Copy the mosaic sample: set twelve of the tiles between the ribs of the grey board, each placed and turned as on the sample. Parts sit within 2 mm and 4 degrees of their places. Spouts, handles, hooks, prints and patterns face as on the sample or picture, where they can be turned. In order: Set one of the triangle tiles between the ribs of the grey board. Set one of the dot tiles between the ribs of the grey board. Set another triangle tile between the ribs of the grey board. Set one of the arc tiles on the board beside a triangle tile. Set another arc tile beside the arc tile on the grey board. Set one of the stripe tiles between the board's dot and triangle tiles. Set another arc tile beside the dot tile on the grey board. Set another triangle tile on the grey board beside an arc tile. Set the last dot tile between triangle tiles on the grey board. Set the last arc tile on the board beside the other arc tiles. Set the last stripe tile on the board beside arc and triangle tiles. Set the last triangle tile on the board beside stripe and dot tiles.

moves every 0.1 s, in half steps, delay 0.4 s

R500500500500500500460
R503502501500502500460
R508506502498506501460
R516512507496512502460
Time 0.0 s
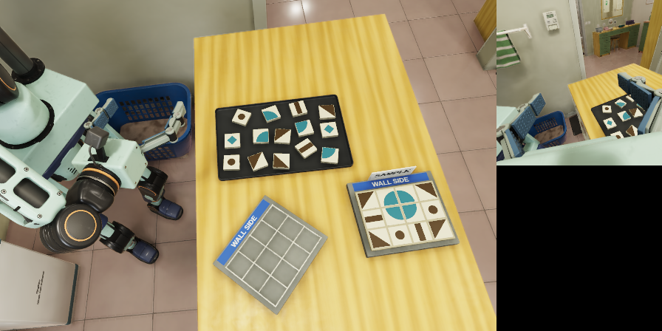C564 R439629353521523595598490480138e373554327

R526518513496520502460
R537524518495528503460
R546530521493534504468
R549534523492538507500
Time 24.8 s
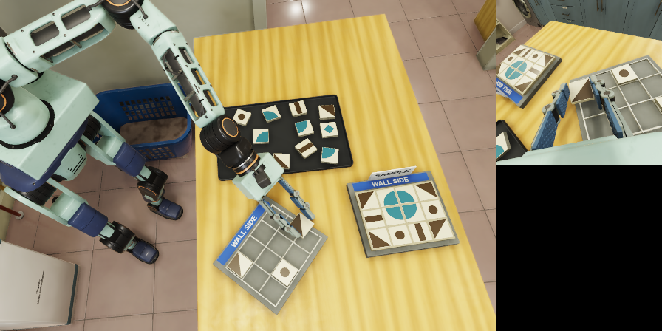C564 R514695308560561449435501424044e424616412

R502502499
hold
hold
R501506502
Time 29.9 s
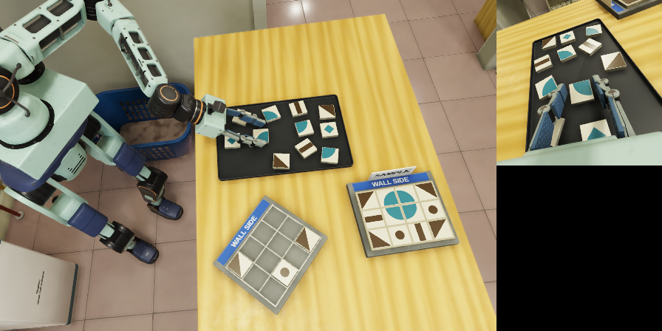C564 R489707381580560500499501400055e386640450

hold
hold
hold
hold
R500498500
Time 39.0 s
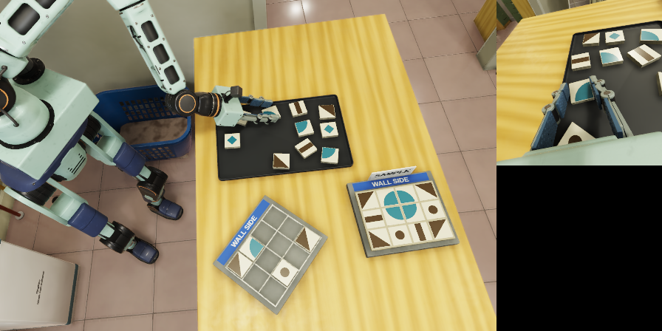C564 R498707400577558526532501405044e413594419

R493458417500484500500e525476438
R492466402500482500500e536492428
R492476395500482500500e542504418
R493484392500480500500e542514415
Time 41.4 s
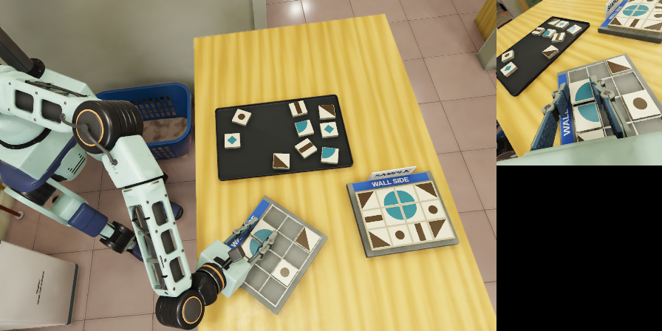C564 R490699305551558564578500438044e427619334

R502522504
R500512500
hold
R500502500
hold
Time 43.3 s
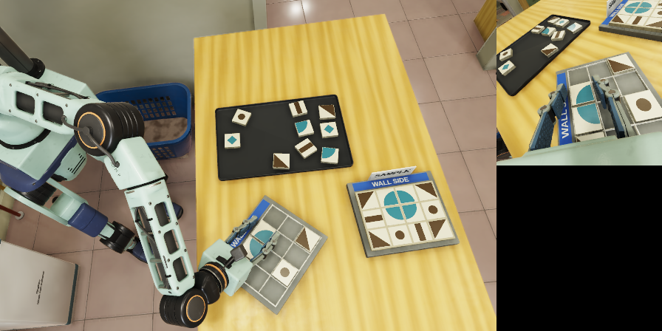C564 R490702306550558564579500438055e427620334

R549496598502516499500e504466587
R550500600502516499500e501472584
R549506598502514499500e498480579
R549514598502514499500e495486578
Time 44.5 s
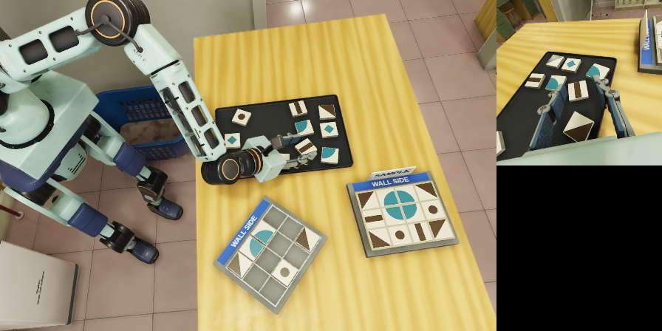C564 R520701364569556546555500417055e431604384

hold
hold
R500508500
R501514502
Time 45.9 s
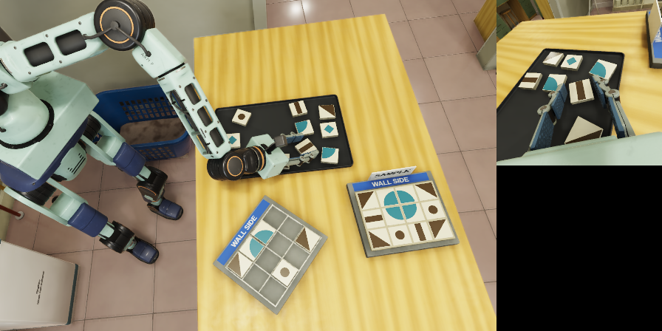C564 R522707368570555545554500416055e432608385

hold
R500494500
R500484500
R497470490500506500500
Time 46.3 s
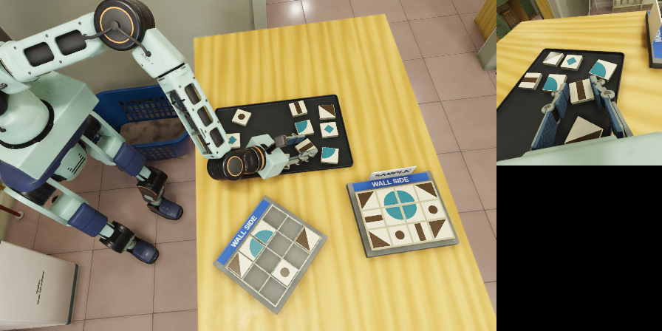C564 R522707368570555545554500416044e432608385

R494458472500514500500e488464511
R491454450500522500500e485460510
R488462433500532500500e485460506
R486472421501538502500e487464505
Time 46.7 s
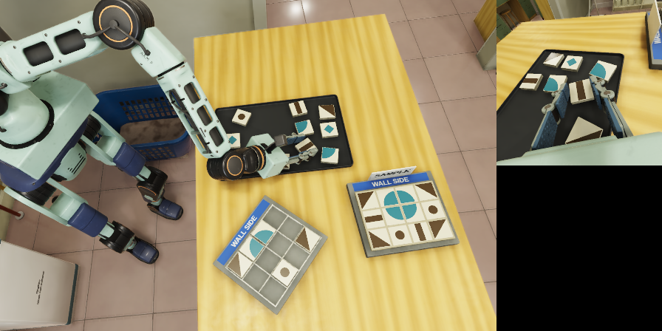C564 R522706367570555545554500416044e432607385

R485480419500538500500e489472504
R485486419498538501500e490478503
R485490419498540501500e492484507
R486492421500540500500e495490507
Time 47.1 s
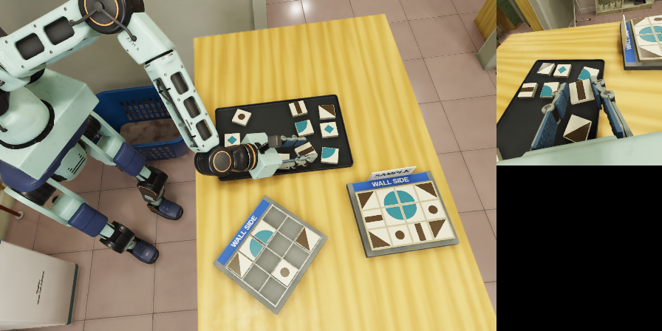C564 R520697358577555533539500408044e429599387

R486494421500538500500e497496506
R487496423500538500500
R489496422500538500500
R487500423498538501500
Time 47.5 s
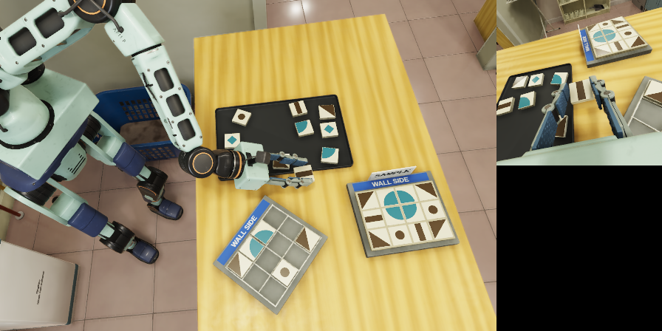C564 R516693340582556509511500401044e426594387

R488504420498540501500
R489508422500540500500
R488510420500538500500e510530506
R486516425500536500500e514548517
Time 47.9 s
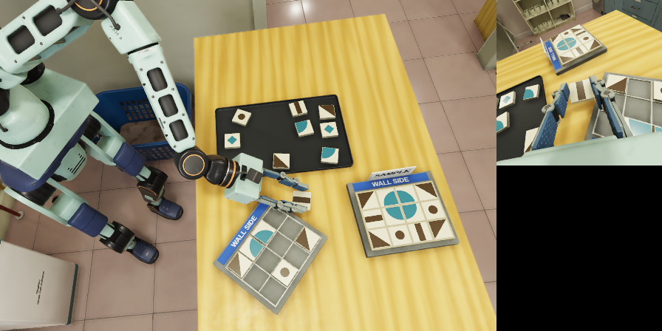C564 R513692322582556486482501402044e426593388

R491518439497532499500e514560526
R494520455497524499500e513560525
R497520474e510550518
R499516489500504500500e506534511
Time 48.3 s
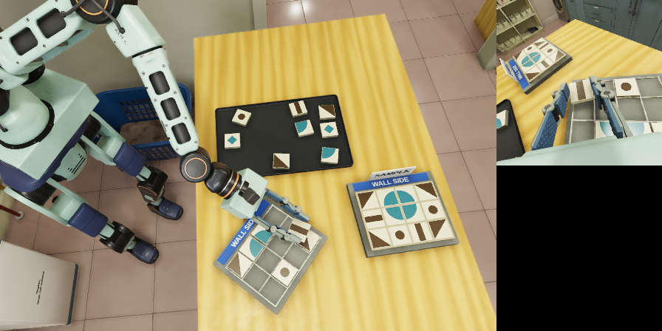C564 R510694305574556463454501411044e427596388

R501510497e501520511
R501502502500502500500
hold
R499500498
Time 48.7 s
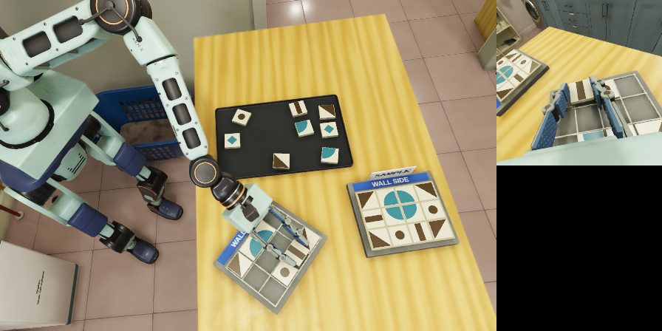C564 R509698294566556450440501420044e430607392

hold
hold
R501510502
R501520502497498499500e503536514
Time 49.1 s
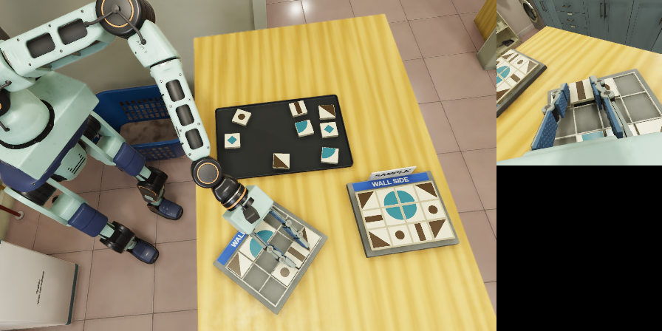C564 R509699294566556449438501421044e430610393

R500518500e502538517
R501510502e500520509
Re499504503
hold
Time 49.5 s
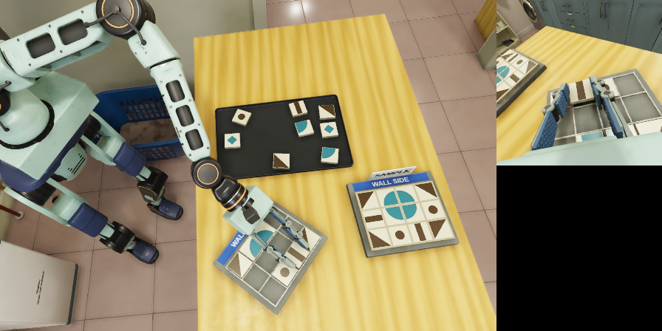C564 R509700294566556449438501421044e431611393

hold
R499500498500500500511
hold
hold
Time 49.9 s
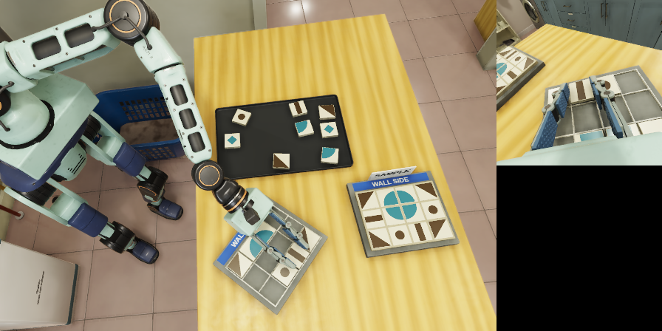C564 R509703294566555449439500421044e431616395

hold
hold
hold
R500492504e498498508
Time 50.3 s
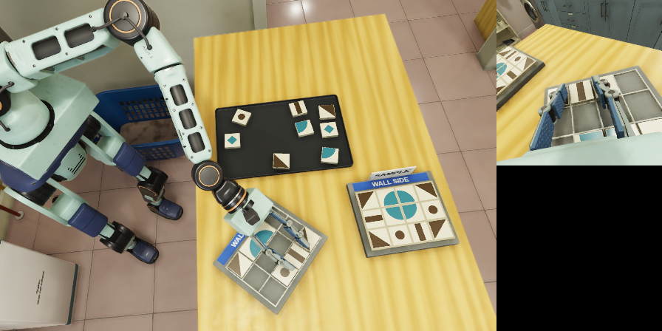C564 R509703294566555449439500421054e431616395

R504480511500498500500e494492515
R512472530500494500500e490496528
R521468550500490500500e486502542
R532470576499486498500e481496549
R536478590499484498500e479488546
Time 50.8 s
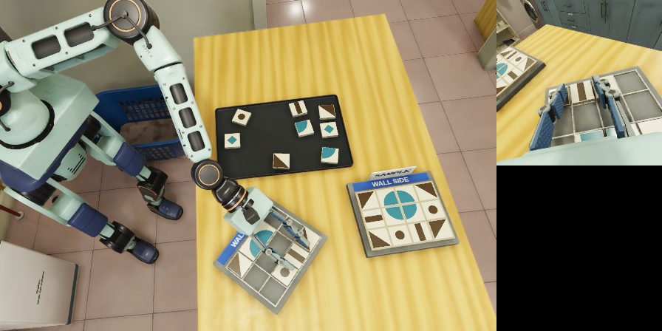C564 R509702295566555449439500421055e431616396

R540488597499482498500e481492540
R540494599499480498500e481500540
R541498600500480500500e482504537
R540502599500480500500e483504532
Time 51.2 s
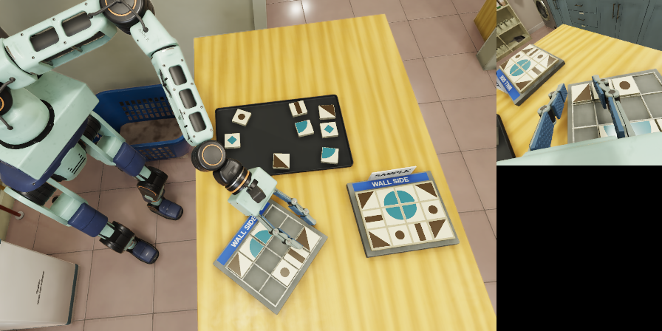C564 R513696305570555454445500416055e428615404

R541506600501480497500
R540512597501480497500
R540518597499480498500
R538522593499480498500
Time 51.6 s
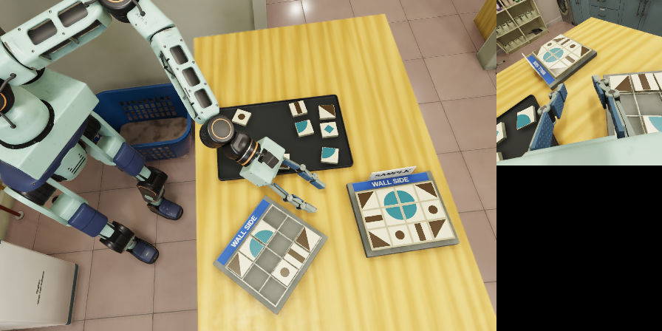C564 R523694329577554466459500409055e423614413

R533528580500484500500e494534517
R525534562502488499500e499538510
R515528535502492499500
R506522515
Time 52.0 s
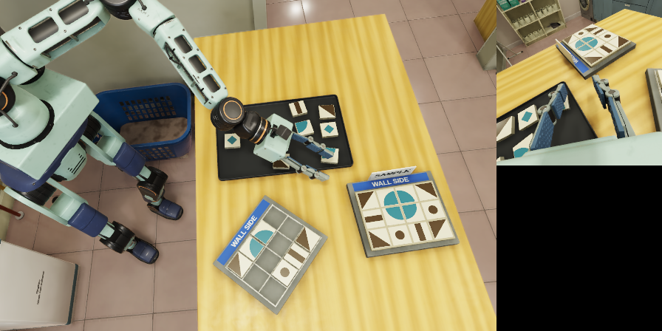C564 R532697351582553477473500404055e420616419

R502512504500498500500
hold
R500500500
hold
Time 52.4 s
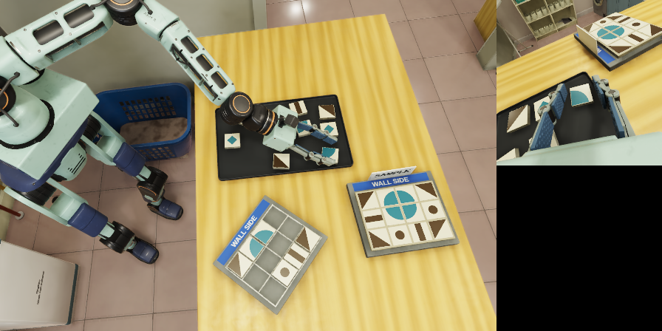C564 R537703362583553484481501402055e420622421

hold
R501508502
R501516502
R501514502
R500508500
R500504500501500497500
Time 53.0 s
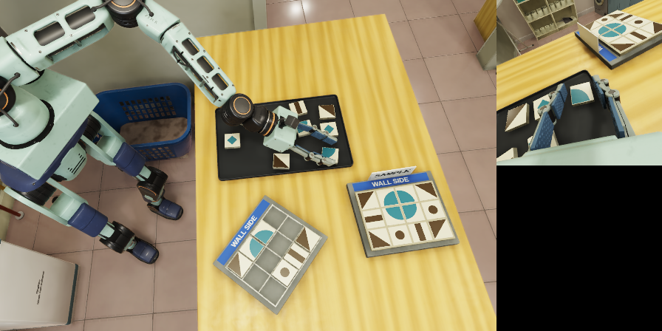C564 R537704362583553485481501402055e420624421

hold
hold
R500502500501500502500
hold
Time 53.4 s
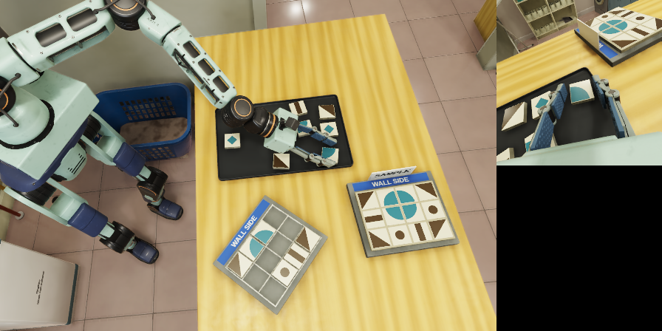C564 R537707363583553485481501402055e420626421

hold
R500502500500500500481
hold
hold
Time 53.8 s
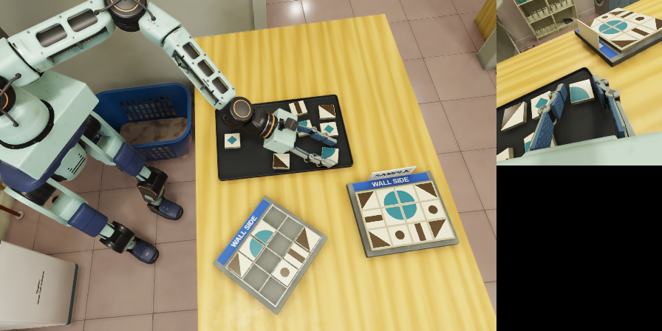C564 R537707363584552485481501402055e420627421

hold
hold
hold
R500498500
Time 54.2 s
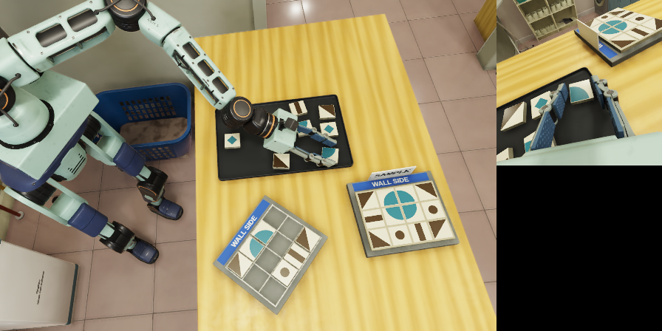C564 R537707363584552485481501402052e420627421

R500488500
R499476498
R489464483500502500500
R477456462500506500500
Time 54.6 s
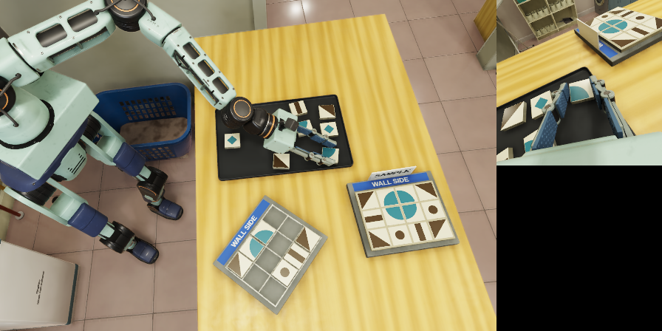C564 R537707363584552485481501402044e420627421

R463458441500512500500e496462500
R450464422500516500500e496470500
R446474413500516500500e500480496
R444482410500518500500e504488491
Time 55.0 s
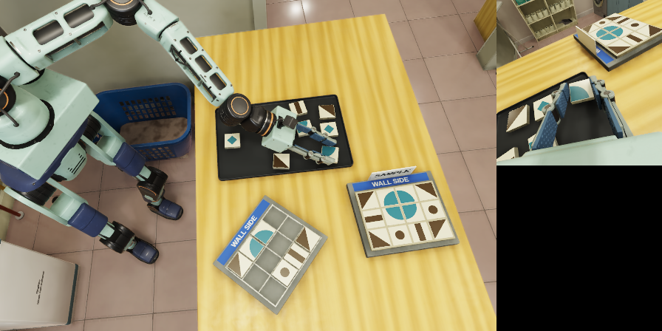C564 R536703361584552484481501402044e419623421

R444486410500518500500e507490487
R442488411498518501500e509494484
R441494409498518501500e512496480
R442498406500520500500e514500476
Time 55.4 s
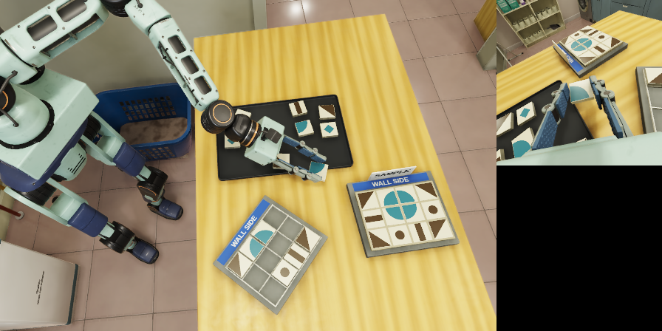C564 R524694343581552475469501405044e419616421

R443500408500518500500e517504472
R443504408498518501500e517506472
R444508410498518501500e519514469
R445512412500518500500e520518466
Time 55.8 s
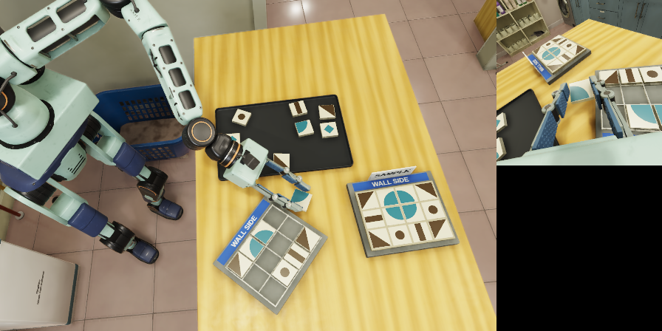C564 R513692326578552465458501409044e421614417

R452518426500516500500e518524470
R460524440500514500500e514540479
R475524463e508548493
R489518483498504501500e500548504
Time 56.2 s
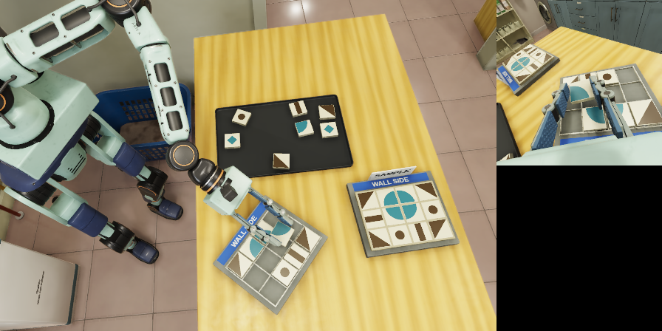C564 R499694303571552453445501417044e425616411

R497510495e497532511
R500506500e498518505
R500500500e499504498
Re501500497
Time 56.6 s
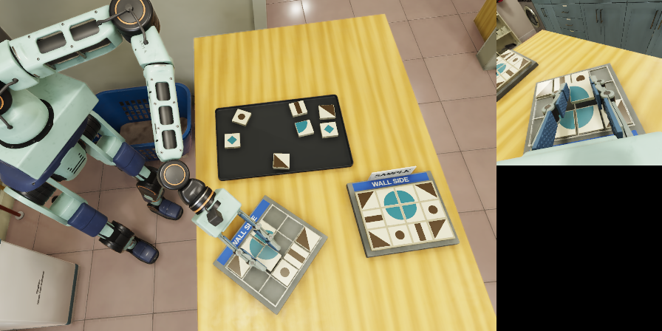C564 R492698292568553448439501421044e428623406

hold
hold
R498514501502498499500e496538509
R497526504e489574517
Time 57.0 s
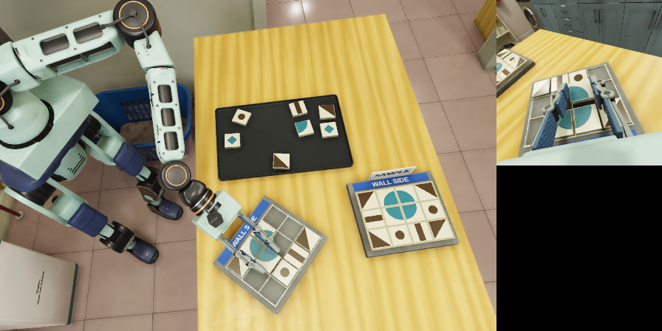C564 R491700292567552447438500422044e428628407

R499522503e486572517
R501512502e490544510
Re496518502
hold
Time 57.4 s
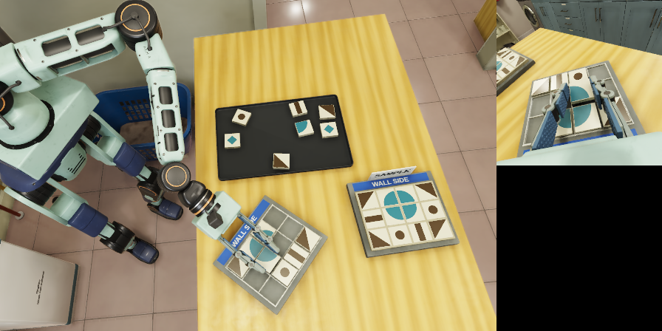C564 R491702292567553448439501421044e428630407

hold
hold
R498500501500500500511
hold
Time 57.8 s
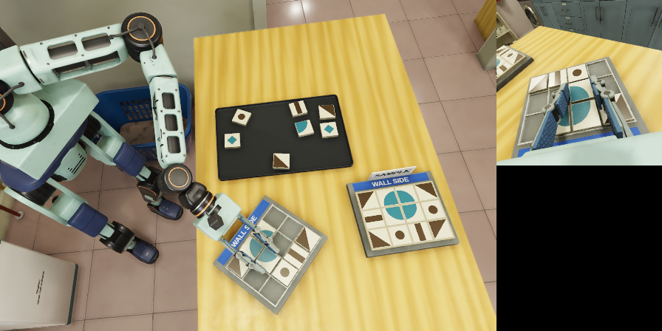C564 R491704292568553448439501421044e426641410

hold
hold
hold
hold
R503490505500498500494
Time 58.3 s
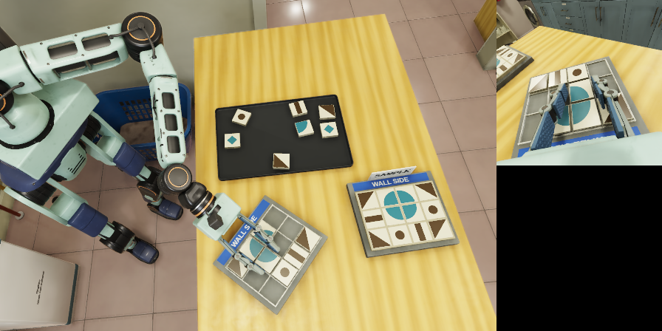C564 R491704292568553448439501421056e425641410

R507480512
R517474534500494500500e490482524
R525472557500490500500e484478534
R535474581500486500500e479474541
R543478595500482500500e472478549
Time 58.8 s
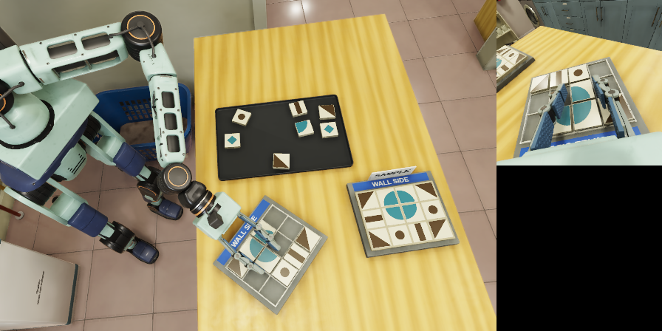C564 R491703293568553449439501420051e425640410

R544484601500482500500e470482546
R544490601500482500500e469484544
R547494602500482500500e471488539
R548496604500482500500e472488536
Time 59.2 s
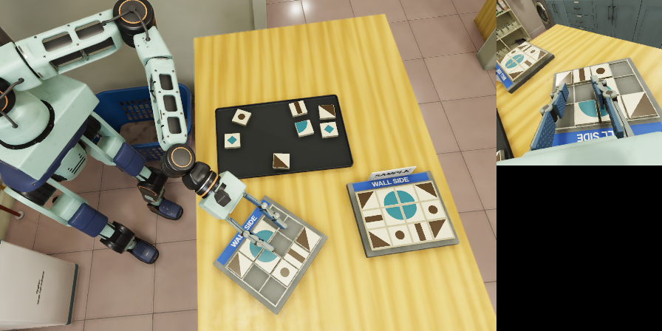C564 R498697307572553455446501416049e422635417

R545498603500482500500e473490533
R544498601500482500500e476492527
R546500600500482500500e477496524
R547504602500482500500e481496520
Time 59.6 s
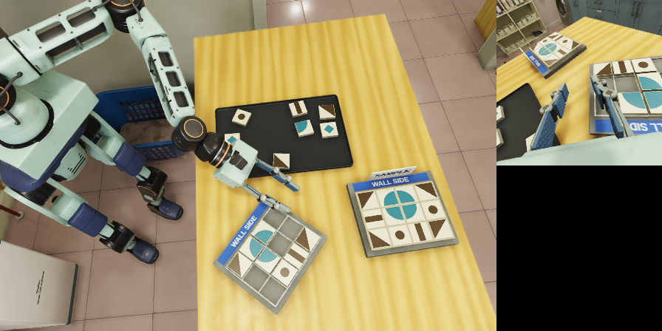C564 R506695326577553464457501410049e416632427

R545506603500480500500e485498515
R544508601500480500500e486504512
R547506602500482500500e488504511
R547512602500482500500e494506506
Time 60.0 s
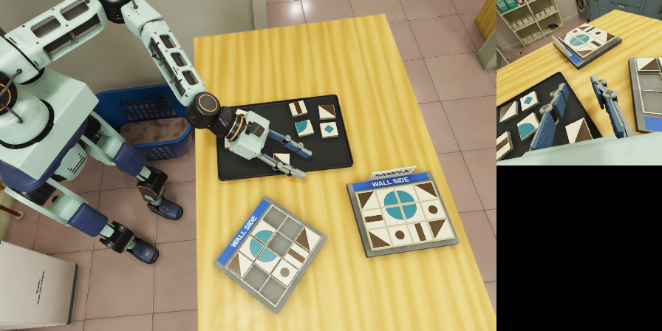C564 R518694352581553475471500404049e410630433

R543518599502482499500e499508503
R541520596502482499500e496516502
R538524586500484500500e503518496
R531526570500486500500e504520495
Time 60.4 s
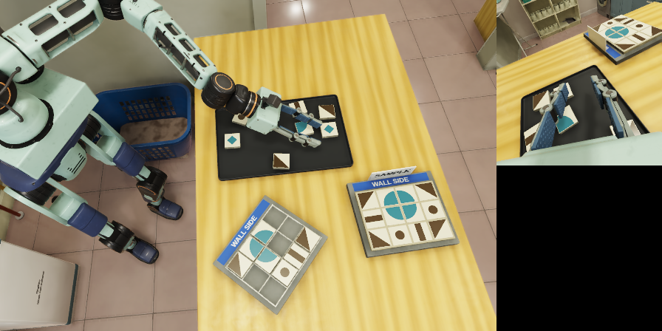C564 R528696375584553487485500401049e407629437

R518528540
R508520518500496500500
R504508507
hold
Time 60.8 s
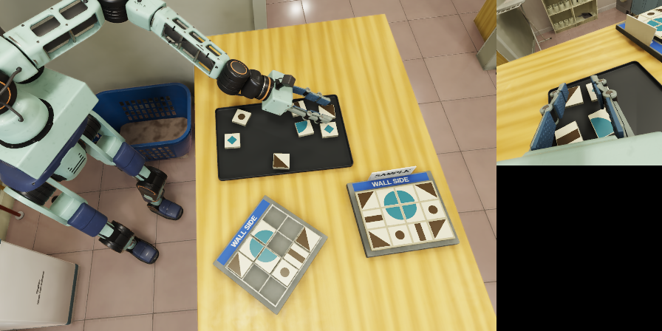C564 R537701395585553498497500400049e407632437

R500502500
hold
R500500500
hold
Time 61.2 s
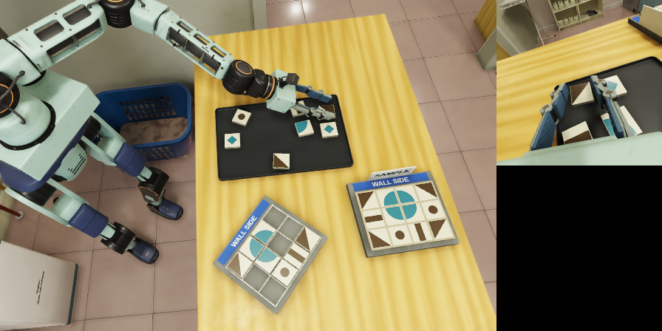C564 R539704399585553500500500400049e407635436

hold
R500508500
R501514502502500499500
R501514502
R501508502
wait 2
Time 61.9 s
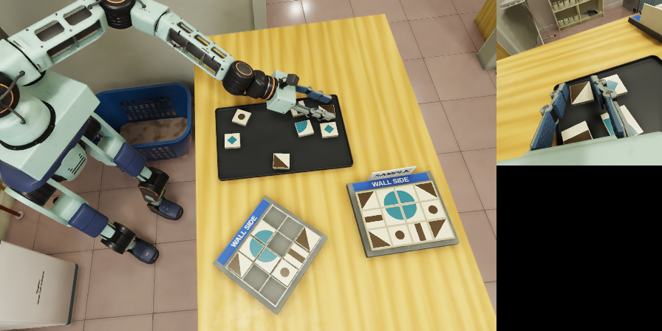C564 R539706399585553500500501400049e407636436

hold
R500500500500500500487
hold
hold
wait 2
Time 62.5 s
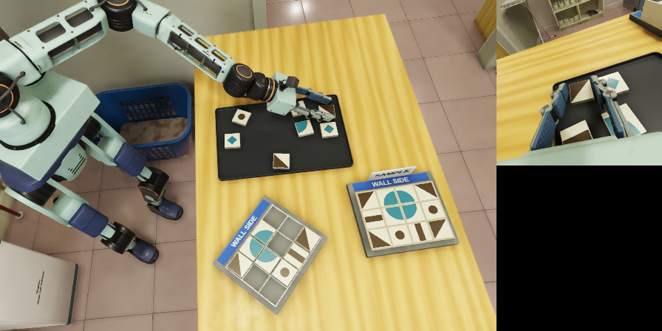C564 R539707399585552500500501400049e407638436

hold
R500492500
R499478498
R490464482500494500500
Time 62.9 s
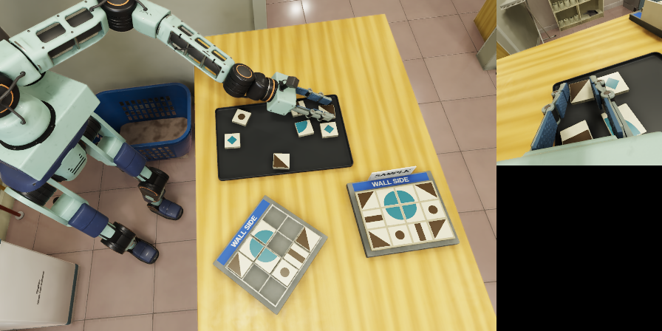C564 R539707399585552500500501400044e407638436

R476454456500486500500
R465456428500478500500e518490483
R458464411500472500500e533502464
R453474402500470500500e548508446
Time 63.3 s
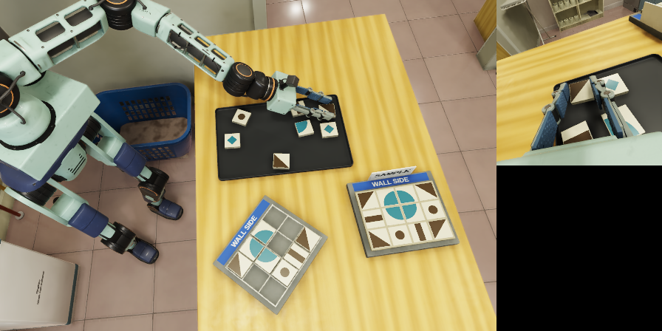C564 R539705399585552500500501400044e407636436

R452480401500470500500
R449492398501468502500e568480408
R450490397500468500500
R450492397500468500500
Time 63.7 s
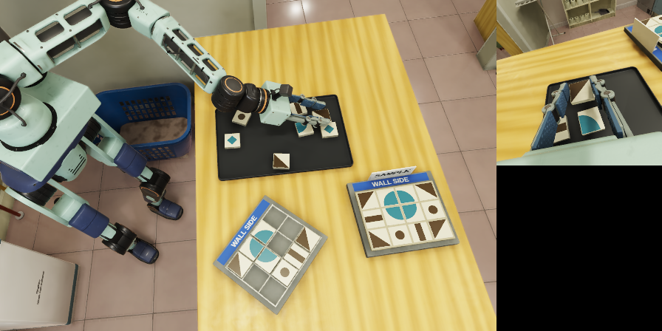C564 R532697385584552513515501401044e411633432

R451496402500468500500
R450500400501468502500
R451502399501468502500
R451504399502468499500
